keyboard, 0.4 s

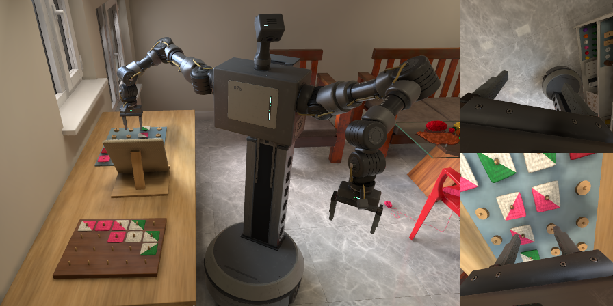R -506 867 1724, 0 100 -1, -100 0 -8, 68. L 373 717 813, 0 100 0, -88 0 47, 110. Base. Camera 947, 1 51 86, 100 -1 0

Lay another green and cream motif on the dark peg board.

R> d26 f18 w78 q1
